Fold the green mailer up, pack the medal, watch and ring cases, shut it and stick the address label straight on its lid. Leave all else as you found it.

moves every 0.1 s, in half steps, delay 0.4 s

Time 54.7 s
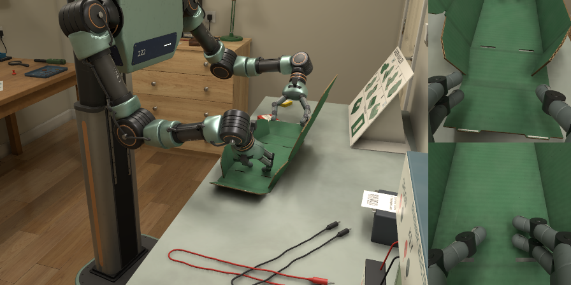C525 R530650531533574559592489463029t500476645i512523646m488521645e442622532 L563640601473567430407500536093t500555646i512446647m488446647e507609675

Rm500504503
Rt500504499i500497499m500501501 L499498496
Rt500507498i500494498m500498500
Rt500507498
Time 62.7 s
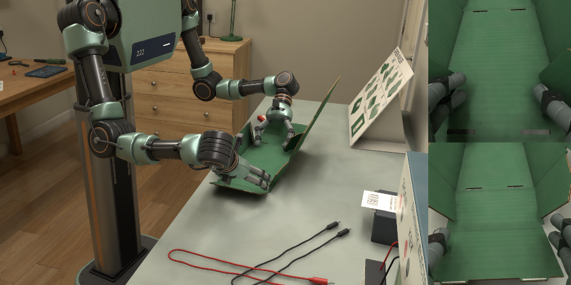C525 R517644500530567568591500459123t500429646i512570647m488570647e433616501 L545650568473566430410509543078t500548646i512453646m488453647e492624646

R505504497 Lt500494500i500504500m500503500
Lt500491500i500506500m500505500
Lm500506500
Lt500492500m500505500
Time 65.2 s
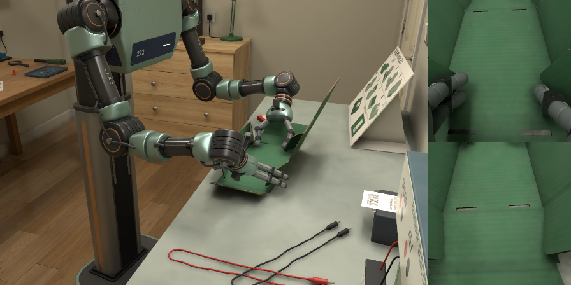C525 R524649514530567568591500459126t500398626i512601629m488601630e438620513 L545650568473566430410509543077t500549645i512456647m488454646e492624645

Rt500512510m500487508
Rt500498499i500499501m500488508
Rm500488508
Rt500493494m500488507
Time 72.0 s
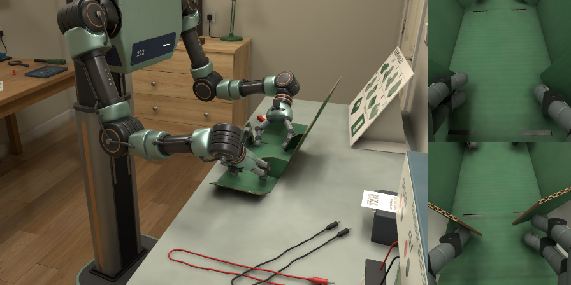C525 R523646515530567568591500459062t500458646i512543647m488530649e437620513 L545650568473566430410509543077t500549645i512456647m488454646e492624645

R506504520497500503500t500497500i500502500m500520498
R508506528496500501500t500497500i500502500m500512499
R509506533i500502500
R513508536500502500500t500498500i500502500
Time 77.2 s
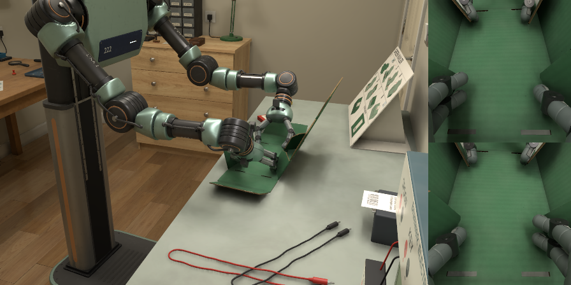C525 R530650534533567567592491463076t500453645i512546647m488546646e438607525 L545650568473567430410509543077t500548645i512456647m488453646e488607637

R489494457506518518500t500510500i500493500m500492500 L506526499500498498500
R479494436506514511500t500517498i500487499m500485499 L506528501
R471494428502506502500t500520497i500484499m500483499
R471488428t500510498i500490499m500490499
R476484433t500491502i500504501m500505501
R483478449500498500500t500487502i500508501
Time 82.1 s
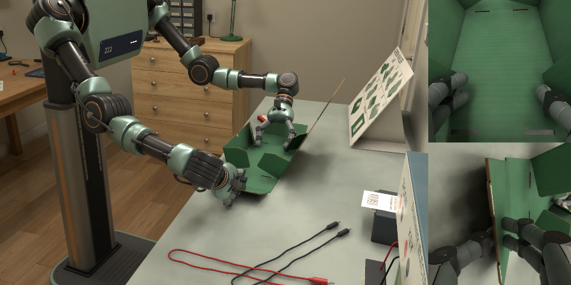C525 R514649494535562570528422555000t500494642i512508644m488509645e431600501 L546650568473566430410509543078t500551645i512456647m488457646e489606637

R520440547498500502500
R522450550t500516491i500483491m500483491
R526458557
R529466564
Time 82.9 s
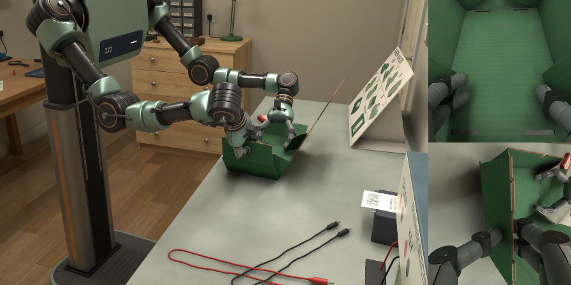C525 R522624513527575561531433568000t500495641i512509646m488509646e439601513 L546650568473566430410509543078t500551645i512456647m488457646e488606637

Rt500497500i500502499m500502499
hold
hold
hold
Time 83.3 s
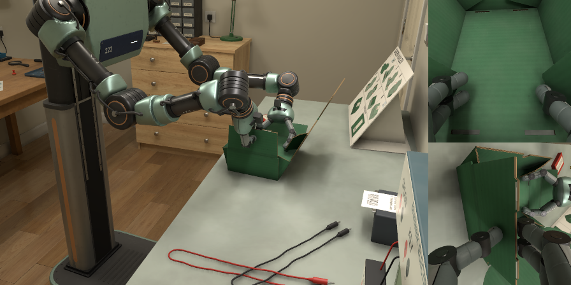C525 R525622520527575561531433568001t500494642i512511647m488511647e441601516 L546650568473566430410509543078t500551645i512456647m488457646e488606637

Rt500495501i500505500m500505500
Rt500487503i500511500m500510500
Rt500483503i500511500m500511500
Rt500484503i500506501m500506501
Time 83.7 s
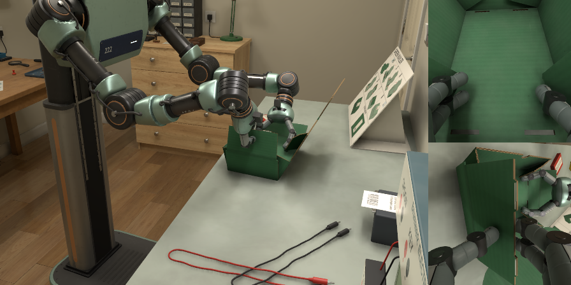C525 R525622520527574561530433568006t500491642i512513646m488513646e441601516 L546650568473566430410509543078t500551645i512456647m488457646e489606637

R501498496t500486502i500503501m500504501 L501526506502496498500t500492501i500501500m500499501
R492480472505504497500 L507512522507490508500t500488500i500503500m500502501
R480464444511508494500t500493501i500502500m500502500 L517498543509482516500t500484499i500507499m500505500
R471466428516510493500t500501500 L525494565507484514500t500483498i500511499m500511500
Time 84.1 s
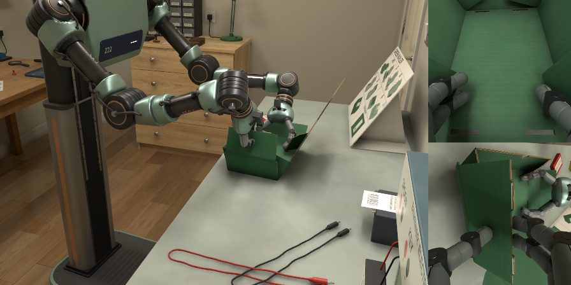C525 R525622520527574561530433568028t500477644i512523646m488522646e441601516 L546650568473566430410509543078t500551645i512456647m488457646e489606637

R467478427516512493500t500506500i500501500 L526492575t500490499
R465506429514512493500t500507499 L526482575497496503500t500498500i500502500m500504500
R465532429512510492500t500505499 L524464567490496506500t500506501i500498500m500499500
R468548433512510492500 L514442538476492509500t500517501i500487500m500488500
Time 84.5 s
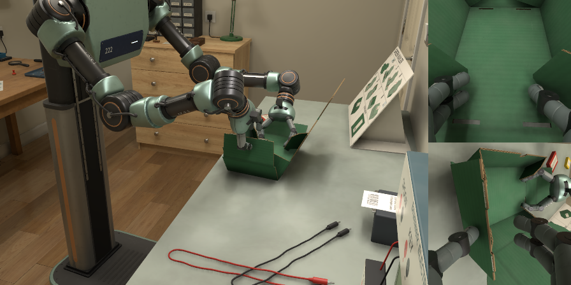C525 R522617511532570564531428563042t500465646i512525647m488525647e435601507 L549649572473566430407502537061t500538645i512461646m488458646e490606641

R472556441512512492500 L504426509461490512500t500506501i500497501m500497501
R482568463512512492500t500501500 L491432484448490513500t500510500i500491500m500492500
R492580490512510492500 L480444461443492510500t500514500i500486500m500487500
R503584513510508492500 L471470436444496504500t500519500i500481500m500481500
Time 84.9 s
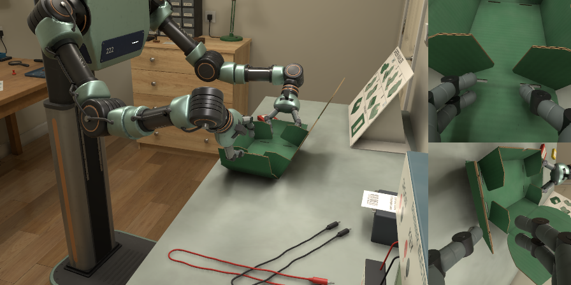C525 R516619497540562567532422554037t500472645i512525647m488526647e427601499 L554645586473564428406500535051t500533645i512465646m488465646e493604649

R507578524508506493500 L466490421447500499500
R504550519505504497500 L476498443466500497500
R501516506502502498500 L490498479
L496498501498500500500
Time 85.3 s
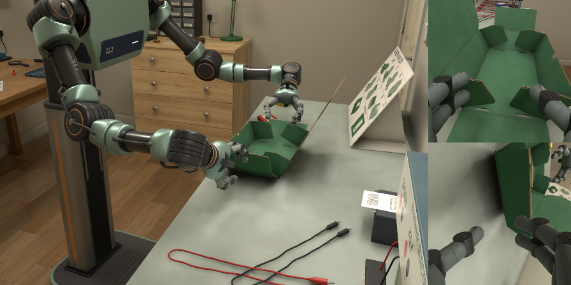C525 R513633489549553569531415543035t500473645i512525647m488526647e420603496 L553630582474532409404502528076t500547646i512454647m488454647e491607654

hold
hold
hold
hold
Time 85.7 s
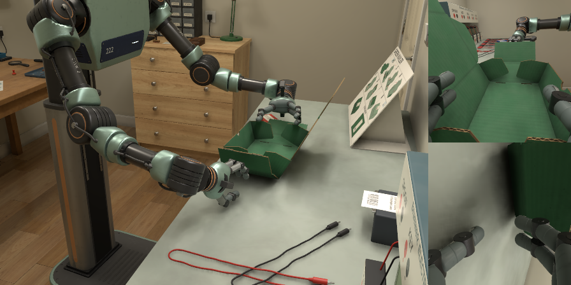C525 R514645492552548570529412538035t500473645i512525647m488526647e420606499 L549628571475509404404510526103t500561646i512440647m488440647e488609648

R498496502
L497498503
R496496501
hold
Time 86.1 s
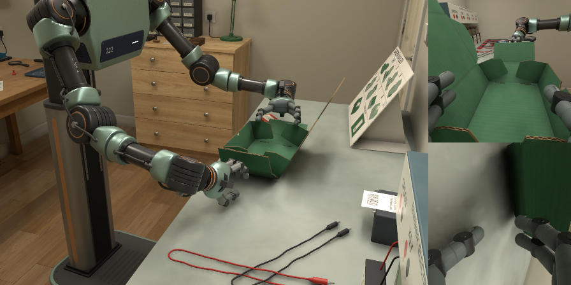C525 R514644492552548570529413539035t500473645i512525647m488526647e420606499 L549629571474509404404510526104t500561646i512440647m488440647e488609648

hold
hold
L494512507
L493526513
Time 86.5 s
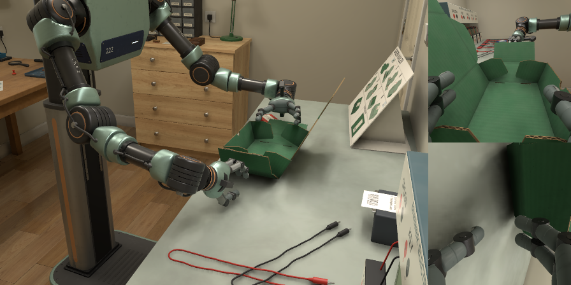C525 R514644492552548570529413539035t500473645i512525647m488526647e420606499 L549629571474509404404510526104t500561646i512440647m488440647e488609649

L495528511
R499498504 L497522503t500494500i500504500m500504500
R501498506 L496518501t500486500i500512500m500512500
R502500509 Lt500488500
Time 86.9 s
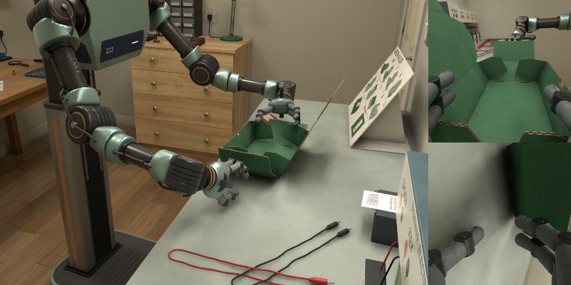C525 R514644492552548570529413539035t500473645i512525647m488526647e420606499 L548632573474509404404510526104t500561646i512440647m488440647e488609649

R504500511500498500500 Li500512500m500512500
R505500513 L500512502500500500500t500498500i500512500m500512500
R505500513 Lt500498500i500512500m500512500
R503500513 L495512503t500495500i500512500m500512500
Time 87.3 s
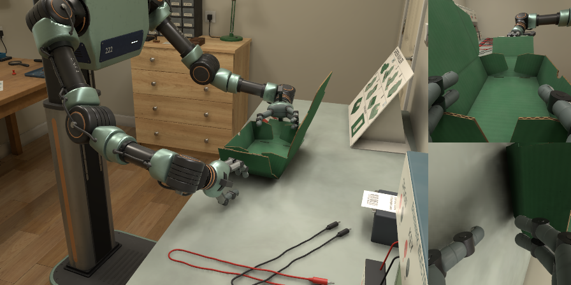C525 R514644493552548570529413539035t500473645i512525647m488526647e420606500 L548633573474509404404511526083t500549646i512449647m488449647e488608648

R504498511 Lt500493500i500512500m500512500
R504498511500498500500 Lt500492500i500510500m500510500
R504500511 L497510503500500500500t500489500i500505500m500505500
R504500511 Lt500495500i500501500m500501500
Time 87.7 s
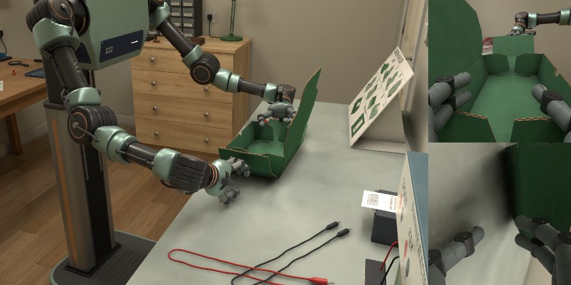C525 R515644495552548571529412539035t500473645i512525647m488526647e421607501 L548634573475509404404512526068t500546646i512461647m488461647e489608648

R504498511 L496508501t500490498i500510498m500509498
R503498513500498498500 L496508501498500500500t500481494i500518495m500517495
R501498513 Lt500476492i500520494m500519494
R502498511 L496506501t500485495i500509497m500510497
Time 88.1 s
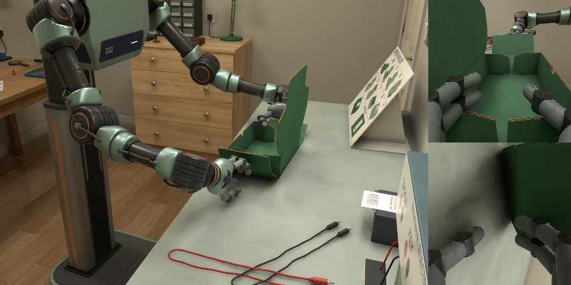C525 R516644498551548571529412539035t500473645i512525647m488526647e422607502 L548635573474509404404512527045t500533646i512471647m488472647e489608648

R502500511 L495506503500500500500t500498501i500498501m500501501
R503500513500498500500 Lt500507504i500492503m500495502
R503498513 L495508503t500509504i500491503m500494502
R504498511 Lt500509503i500492502m500494501
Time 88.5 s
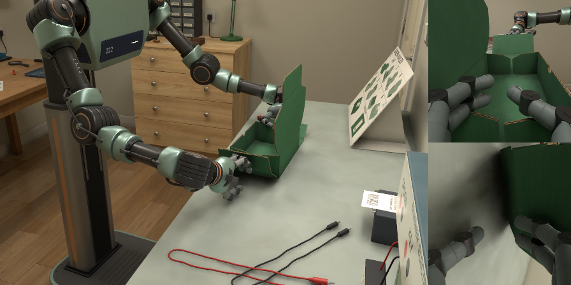C525 R517644500551548572528412539035t500473645i512525647m488526647e422608503 L548635573475509404404513526010t500513640i512488642m488485643e489608648

R504500511 L496508501500500500500t500508502i500494501m500495501
R504500511 Lt500507502i500495501m500495502
R503500513502498500500 L495510503m500495502
R503498513i500501500 L495510505500500500500t500505501i500497501
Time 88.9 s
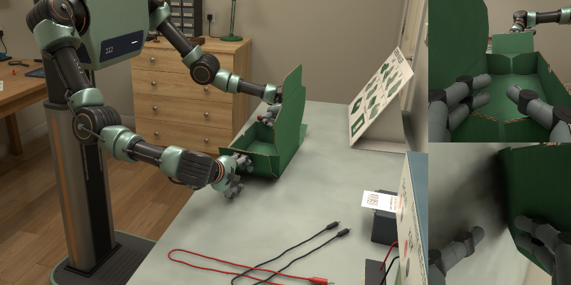C525 R518644502550548572527412539035t500473645i512525647m488526647e423608504 L548635573474509404405513527020t500518643i512480645m488481645e489608648

R504498511 L495512505t500505501m500496501
R504500511 L495512505498500500500
R504500511500498500500 Lt500505501
R504498511 L495514505i500499500
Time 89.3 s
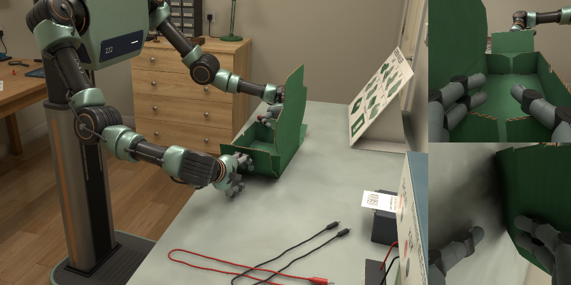C525 R519644504550547573527412538035t500473645i512525647m488526647e424608506 L548635573474509404405514527028t500522644i512476646m488478646e488608648

R502498509 Lm500497500
hold
hold
hold
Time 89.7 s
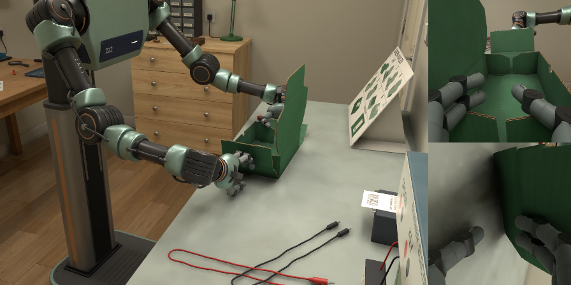C525 R519645506549547573527412539035t500473645i512526647m488526647e424608507 L548635573474509404405514527030t500523645i512474646m488477646e489608648

hold
R502498502
R501498504
Ri500501500
R502500502
hold
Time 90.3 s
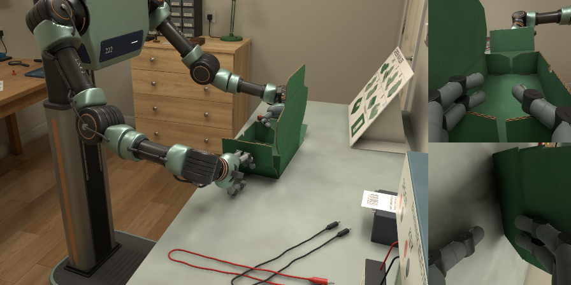C525 R519645507549547573527412539035t500473645i512526647m488526647e424609507 L548635573474509404405514527031t500523645i512474646m488476646e489608648

hold
R509488523500498500500t500496500i500505500m500504500
R519476543498496500500t500495500i500507500m500505500
R523470552498496500500i500507500
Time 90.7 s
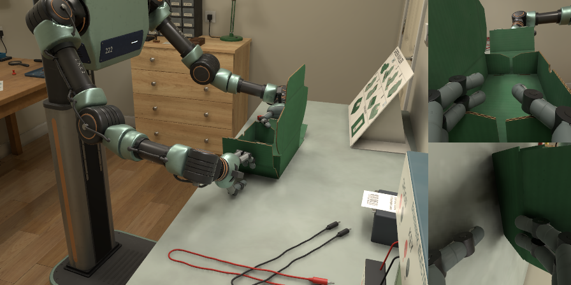C525 R520645507549547574527412539035t500473645i512526646m488526647e425609507 L548635573474509404405514527031t500523645i512474646m488476646e489608648

R521468552496494501500i500506500
R518470547489490506500 L495514505
R517476543483484511500i500504501
R518482541479482512500
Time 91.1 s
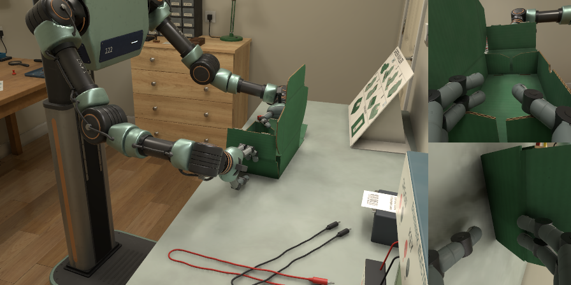C525 R523641514547547574525412540043t500469645i512529646m488530647e427609511 L548635573474509404405514527031t500523645i512474646m488476646e489608648

R517488543475484513500i500505502
R518494537470490514500t500504499i500502501m500499500
R517500526468494515500t500502500i500502501m500501501 L496512501498500500500
R513504517466498515500t500503500i500500501m500500501 Lt500501500
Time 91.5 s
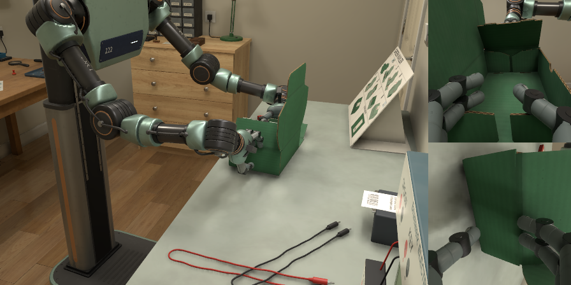C525 R526636522537558573526419552042t500468645i512527645m488529646e434607516 L548635573474509404405514527035t500526645i512474646m488473646e489608648

R508508512466500513500t500507499i500498500m500498500
R502516511468500513500t500512497i500493499m500493499
R502526509470500514500t500508498i500496500m500496500
R501534506474502515500t500499500i500500501m500500501
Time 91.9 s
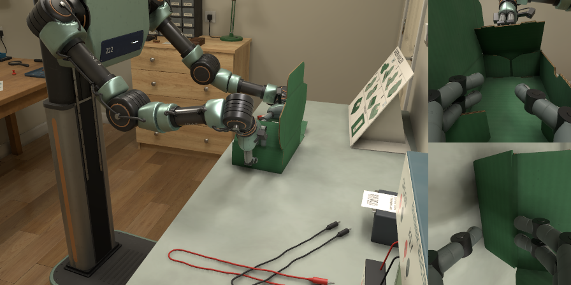C525 R529636526526575561530433568037t500471645i512524645m488524645e440604521 L548636573474509404405516527037t500527645i512474646m488471647e489608648

R499546504477502513500i500501502
R498560502474500515500
R498574500474502517500i500499503
R498586500476502515500
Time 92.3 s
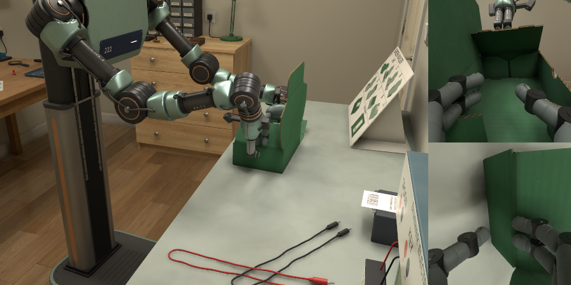C525 R530635527520587544534451580025t500480643i512522643m488522644e446601528 L547636573475509404405516527037t500527645i512474646m488471647e489608648

R497594497478502516500
R493584492t500501500m500494502
R510508494502500502500i500493503
R511508494502500502500i500493503
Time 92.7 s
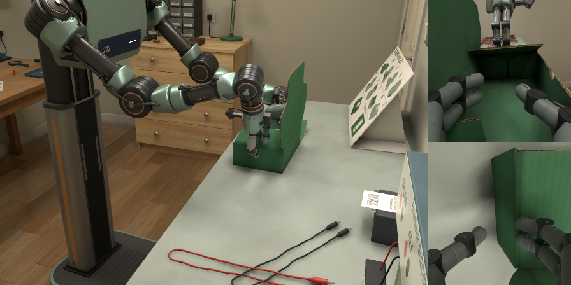C525 R530636528516594531536465587035t500476644i512529643m488528643e449599533 L546636574474509404405516527037t500527645i512474646m488472647e489608648

Rt500497501i500498501m500498501
R496516501491502502500t500494501i500503501m500503501
Rt500493501i500504501m500504501
Rt500495501i500504502m500504501
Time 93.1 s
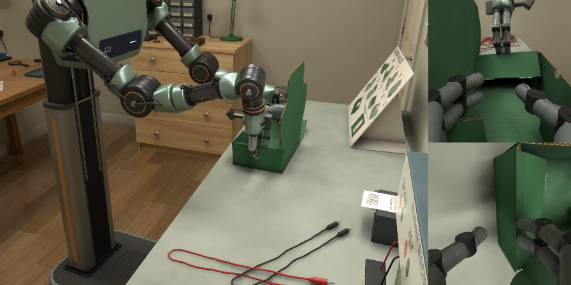C525 R532635527515593533534464587031t500477644i512525645m488525645e449598532 L548636573474509404405516527037t500527645i512474646m488474646e489608648

hold
R496516501i500503503m500503502
R496516501500500502500t500502500i500504502m500503501
R495516503510498500500t500503499i500500501m500499500 L500510502
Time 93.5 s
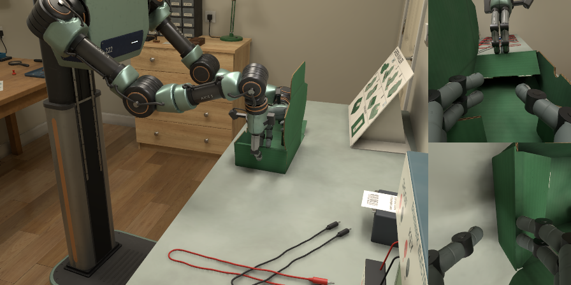C525 R532635527516594530535466587040t500470645i512528645m488528646e449598533 L548636573474509404405516527037t500527645i512474646m488473646e489608648

R496514507523496497500t500509498i500495500m500494499 L500516502
R502514519525496497500t500513497i500492499m500491498 L498518502
R507516532519498498500t500509498i500494499m500494499
R508524539t500495502i500504502m500504502
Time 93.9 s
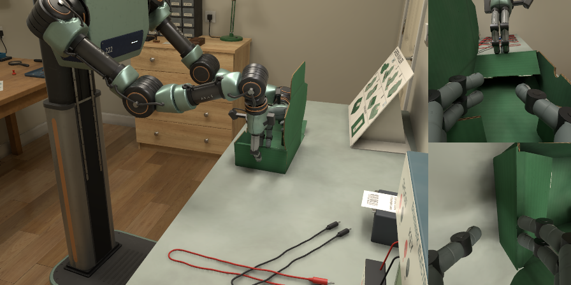C525 R532635526516594531534465587041t500470645i512528646m488529646e449598533 L548636573474509404405516527037t500527645i512474646m488473646e489608648

R508536537495498503500t500494503i500508504m500507504 L499516504501500506500
R506542530486498509500t500495502m500510506 L499516504
R502548521481500512500t500501501i500511506m500511506 Lt500499500m500504500
R500560516479500514500t500504499i500507505m500507505 Li500501500
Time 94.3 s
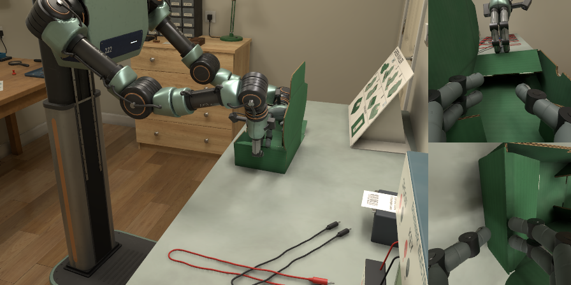C525 R533636530518587546532451581018t500481643i512516642m488516642e449598529 L547636573474509404405518527037t500527645i512474646m488472646e489608648

R499574514477500513500t500507498i500504504m500504504 Lt500499500
R499588512477502513500t500507497i500504504m500504504
R496600507480502514500i500504506m500504505
R511508496502500502500t500503499 L511508496500500502500t500501500
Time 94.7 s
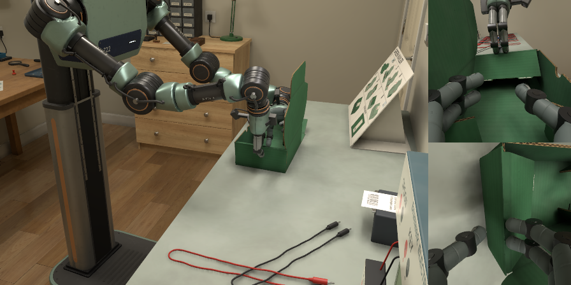C525 R534636532516592535532462587021t500477645i512515641m488514641e452595534 L547636573474510404405518527037t500526645i512474646m488470647e490607647

R510508490506500501500t500500501i500508510m500509509 L514508493
R511516496t500496502i500510507m500511507 Li500499500
Rt500492503i500511506m500508503
Rt500493502i500511506 L494508507501500504500
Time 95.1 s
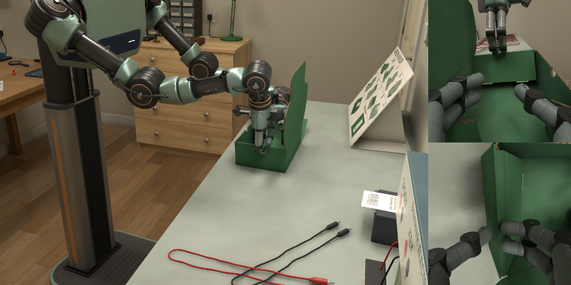C525 R535635533513595528533469589010t500483643i512510639m488510640e453594536 L547636574475509404405519527036t500526645i512475646m488472647e490607648

Ri500514507
Ri500516507 Lm500501500
R497516503i500519508
R497506505i500521508
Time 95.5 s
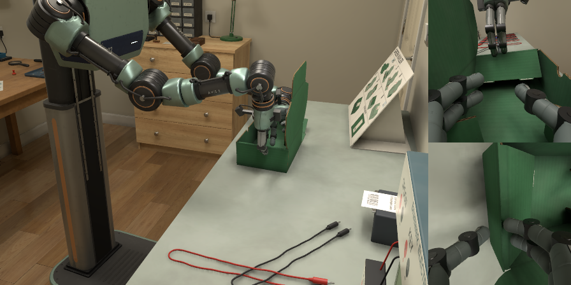C525 R536635532514595528533468589023t500477646i512512641m488522646e453594536 L548637573475510404406519527036t500527645i512474646m488473647e489608648

R497496505502500500500t500497500i500525508m500503500 Lt500501500m500501500
R494498507513500497500t500494500i500529505m500506500
R490506508526500495500t500498500i500524504m500502500
R492516510526500495500t500495500i500505499m500505500
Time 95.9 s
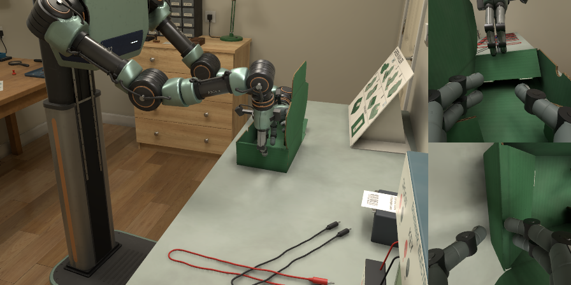C525 R536635532514595528533469589026t500476646i512516644m488523646e453594536 L548637573474510404406519527037t500527645i512474646m488472647e489608648

R500522518522500495500i500492497m500504500
R503516515511500496500i500490497
Ri500493498m500502500
R498502502
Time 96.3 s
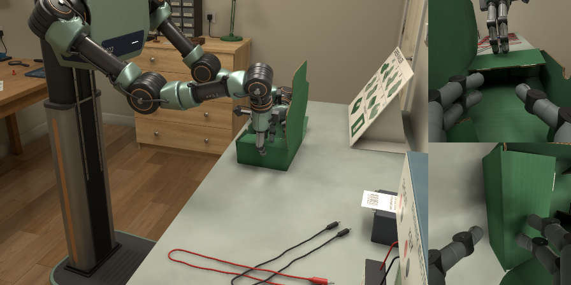C525 R535635534516590541532455584045t500472646i512541650m488527647e451597533 L549637573475510404406519527037t500527645i512474646m488472647e489608648

hold
hold
hold
R501512504496500501500t500503499i500498500m500499500
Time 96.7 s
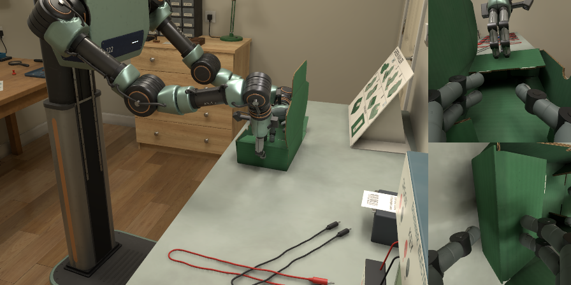C525 R536637536518587546531451581046t500468646i512532647m488531646e450597533 L548637573475510404406519527038t500527645i512474646m488472647e489608648

R502522511491500504500t500507498i500495499m500496499
R502522511489500506500
R501518506487500505500t500505499m500496499
R500518502485500505500i500497500m500496500
R498520500482500506500i500497500
R498522498482500508500
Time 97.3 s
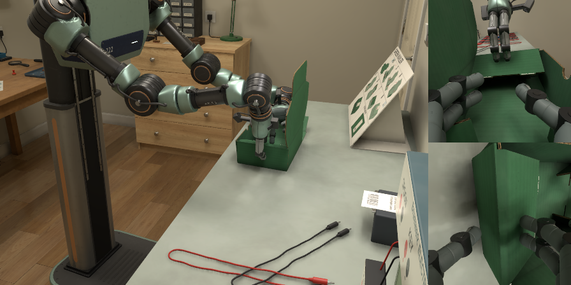C525 R536640538516589542532455583040t500473645i512530646m488530646e451597535 L548637573475510404406519527038t500527645i512474646m488472647e489608648

R498524498482500506500t500501500i500497500
R497520495487500503500t500503500i500495500m500495500
R495512495t500504499i500494499m500494499
R497506495498502502500t500505499i500493499m500493499
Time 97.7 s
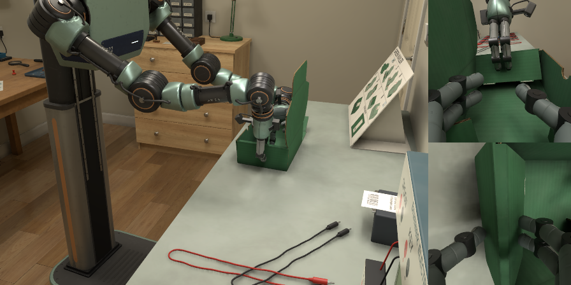C525 R536644538512594532533466588035t500476644i512528646m488528646e453595539 L548637573475510404406519527038t500527645i512474646m488472647e489608648

Rt500505499i500493499m500493499
R497502493t500505499i500493499m500493499
Rt500506499i500492499m500492499
Rt500507499i500492499m500492499
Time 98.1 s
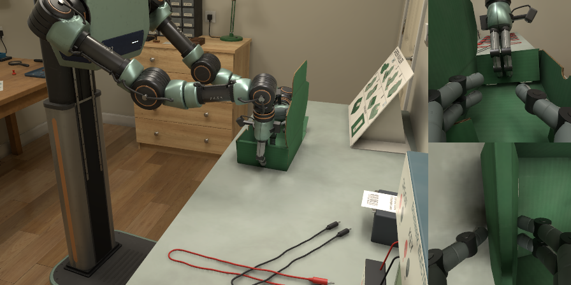C525 R536647538510596525534473590030t500479644i512526646m488526646e453595540 L549637573475510404406519527038t500527645i512474646m488472647e489608648

R497502495t500507498i500491498m500491498
R497502495t500508498i500491498m500490498
Rt500509497i500490497m500490497
Rt500509497i500490497m500489497
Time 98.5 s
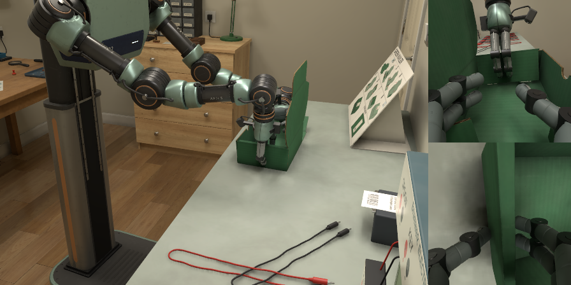C525 R536647538509596525535473590022t500483643i512522646m488522646e453594540 L549637573475510404406519527038t500527645i512474646m488472647e489608648

Rt500510496i500489497m500489497
Rt500511496i500489497m500489497
Rt500512496i500489497m500488497
Rt500513495i500488496m500488496
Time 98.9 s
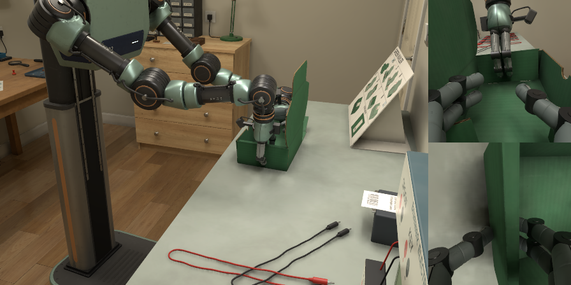C525 R536648537509596525535474590016t500486643i512519645m488519645e453595540 L548637573474510404406519527038t500527645i512474646m488472647e489608648

Rt500513494i500487496m500487496
Rt500515493i500486495m500486495
hold
Rt500516493i500486495m500486495
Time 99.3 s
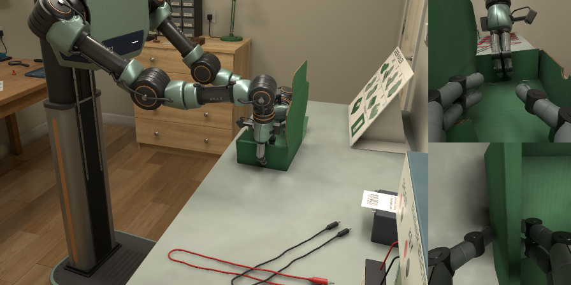C525 R536648537509596525535474590013t500487643i512517645m488517645e453595540 L548637573474510404406519527038t500527645i512474646m488472647e489608648

R498500500t500517492i500486495m500485495
hold
R496500499t500518491i500484494m500484494
Rt500519490i500483493m500483493
